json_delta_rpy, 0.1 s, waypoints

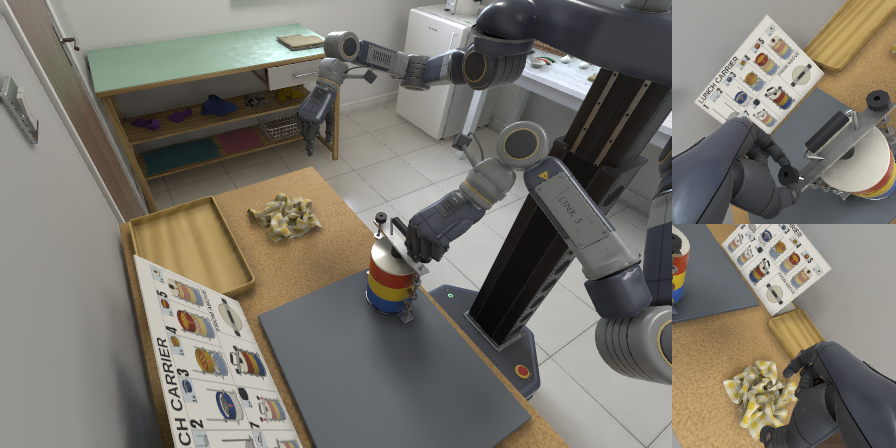R 418 -399 227, 0 0 -100, 90 44 0, 42, tips 15 8 124, 15 86 126, 6 43 74, -10 40 66, -21 39 60. L 425 32 230, 1 5 -100, -98 20 0, 10, tips 15 -28 124, 16 -62 125, 7 -45 63, -10 -43 56, -22 -42 51. Base. Camera 782 318 707, -37 -62 -69, -87 49 2

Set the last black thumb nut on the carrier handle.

{"right": {"position": {"x": -0.1, "y": 0.5, "z": 0.0}, "rotation": {"roll": 0.0, "pitch": 0.4, "yaw": -0.4}, "thumb": {"thumb_x": 0.0, "thumb_y": -0.3, "thumb_z": 0.0}, "middle": {"middle_x": 0.0, "middle_y": 0.0, "middle_z": 0.2}, "ring": {"ring_x": 0.0, "ring_y": 0.0, "ring_z": 0.2}, "little": {"little_x": 0.2, "little_y": 0.0, "little_z": 0.2}}, "left": {"position": {"x": -0.6, "y": 0.2, "z": -11.1}, "rotation": {"roll": 0.3, "pitch": -0.3, "yaw": -0.1}, "grip": 0.00, "thumb": {"thumb_x": 3.0, "thumb_y": -13.0, "thumb_z": -3.0}, "index": {"index_x": 1.8, "index_y": 10.9, "index_z": -3.0}, "middle": {"middle_x": 0.0, "middle_y": 0.5, "middle_z": 0.2}, "ring": {"ring_x": -0.3, "ring_y": 0.5, "ring_z": 0.1}, "little": {"little_x": 0.6, "little_y": 0.7, "little_z": 0.1}}, "base": {"forward": 0.3, "left": -0.1, "turn_left": 0.0}}
